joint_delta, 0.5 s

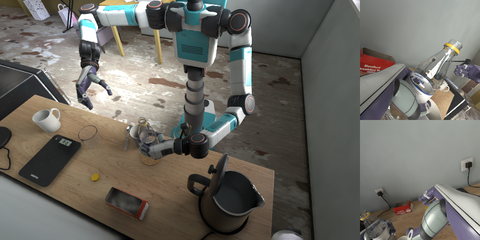R joints 88 81 -87 123 -121 26 -79, 540 -216 1054, 28 80 -53, 94 -34 0, 70, tips 15 5 122, 21 90 123, 4 90 123, -13 91 120, -28 90 104. L joints 40 20 -31 79 104 -52 12, 578 -31 931, -35 -92 -20, -93 36 -3, 30, tips 17 -19 121, 20 -67 122, 5 -62 122, -12 -67 119, -28 -72 107. Torso joints 371. Camera 857 255 1501, -57 -25 -78, -36 93 -4

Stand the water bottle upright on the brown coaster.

R500500500500501499499501t500500500i500500500m500500500r500499500l500500500 L506478499452512477455485t500482496i500507499m500504499r500501500l500503500
